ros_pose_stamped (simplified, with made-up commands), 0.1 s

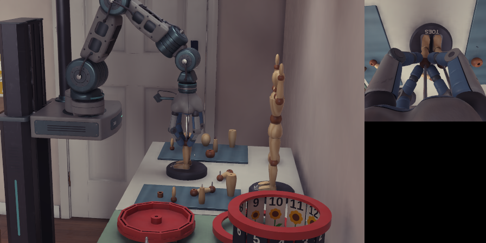R 454 -201 120, 0 0 -100, 76 65 0, 20, tips 0 -20 158, 20 0 158, 0 19 158, -19 0 158. Base. Camera 620 -1902 631, -10 96 -25, 99 11 1
pose: {position: {x: 0.4539, y: -0.2008, z: 0.1204}, orientation: {x: 0.418, y: 0.908, z: 0.000, w: 0.001}}
gripper: {position: 0.0198}
thumb: {thumb_x: 0.0000, thumb_y: -0.0202, thumb_z: 0.1575}
index: {index_x: 0.0199, index_y: 0.0000, index_z: 0.1576}
middle: {middle_x: 0.0000, middle_y: 0.0186, middle_z: 0.1579}
ring: {ring_x: -0.0190, ring_y: 0.0000, ring_z: 0.1576}
base: {forward: 0.0000, left: 0.0000, turn_left: 0.000}

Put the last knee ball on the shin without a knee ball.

pose: {position: {x: 0.4539, y: -0.2008, z: 0.1203}, orientation: {x: 0.418, y: 0.908, z: 0.000, w: 0.001}}
gripper: {position: 0.0273}
thumb: {thumb_x: 0.0000, thumb_y: -0.0252, thumb_z: 0.1566}
index: {index_x: 0.0249, index_y: 0.0000, index_z: 0.1567}
middle: {middle_x: 0.0000, middle_y: 0.0236, middle_z: 0.1569}
ring: {ring_x: -0.0240, ring_y: 0.0000, ring_z: 0.1566}
